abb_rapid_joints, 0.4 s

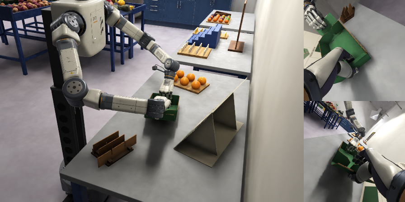R joints 36 46 -37 70 118 -80 -91, 527 -247 969, 0 43 -90, -1 90 43, 42, tips 15 17 124, 21 74 125, 4 74 125, -13 75 122, -28 77 109. L joints 49 27 -72 80 86 -57 -56, 500 30 872, -1 0 -100, 7 100 0, 3, tips 15 -34 124, 20 -53 125, 4 -52 124, -13 -49 121, -27 -48 109. Torso joints 829. Base. Camera 700 -1262 1624, -17 85 -50, 97 22 4
T_ROB_R: MoveAbsJ [35.8,45.7,-37.5,70.5,117.8,-79.9,-90.6], vmax, fine, tool0;
T_ROB_R: g_MoveTo 42.4;
T_ROB_R: Set_thumb [14.6,16.9,124.3];
T_ROB_R: Set_index [20.6,74.1,125.0];
T_ROB_R: Set_middle [3.7,74.4,125.0];
T_ROB_R: Set_ring [-12.7,75.0,121.8];
T_ROB_R: Set_little [-27.6,76.7,109.0];
T_ROB_L: MoveAbsJ [48.6,26.9,-71.8,79.5,85.6,-57.1,-56.0], vmax, fine, tool0;
T_ROB_L: g_MoveTo 3.3;
T_ROB_L: Set_thumb [14.9,-34.1,124.4];
T_ROB_L: Set_index [20.1,-53.0,125.3];
T_ROB_L: Set_middle [4.2,-51.8,124.0];
T_ROB_L: Set_ring [-12.8,-48.8,120.6];
T_ROB_L: Set_little [-27.4,-48.5,109.0];
Set_torso [828.8];
Set_base [0.0,0.0,0.0];

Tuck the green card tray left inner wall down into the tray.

T_ROB_R: MoveAbsJ [35.8,45.8,-37.5,70.5,117.8,-79.9,-90.5], vmax, fine, tool0;
T_ROB_R: g_MoveTo 37.7;
T_ROB_R: Set_thumb [15.1,22.1,124.4];
T_ROB_R: Set_index [20.7,74.3,125.0];
T_ROB_R: Set_ring [-12.7,75.1,121.8];
T_ROB_L: MoveAbsJ [48.8,26.8,-72.0,79.6,85.2,-57.2,-55.7], vmax, fine, tool0;
T_ROB_L: g_MoveTo 0.0;
T_ROB_L: Set_thumb [15.2,-71.9,105.1];
T_ROB_L: Set_index [19.4,-28.6,112.5];
T_ROB_L: Set_middle [4.6,-46.1,121.3];
T_ROB_L: Set_ring [-11.8,-43.8,118.3];
T_ROB_L: Set_little [-27.3,-48.4,109.0];
Set_base [0.0,-0.1,0.0];
